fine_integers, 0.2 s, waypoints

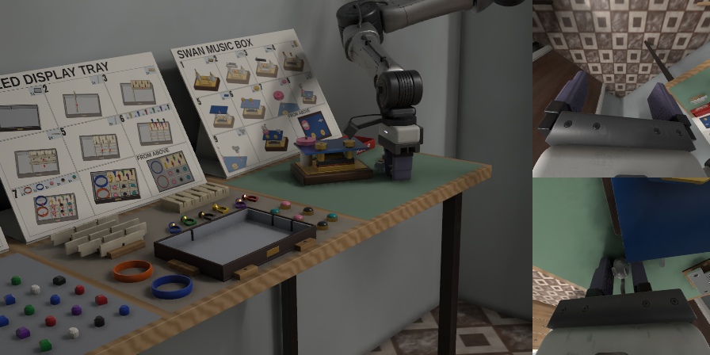R 433 -501 14, 0 0 -100, -93 -37 0, 29. L 497 -48 232, 0 0 -100, 0 -100 0, 94. Base. Camera 1998 -544 479, -95 -14 -29, -14 99 -3
43321,-50055,1417,25960,-17678,40,2850,49680,-4755,23193,-31414,-1,6,9400,0,0,0

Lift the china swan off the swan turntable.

43321,-50039,1408,25961,-17675,40,3963,49676,-4753,23199,-31414,0,7,9400,2,3,0
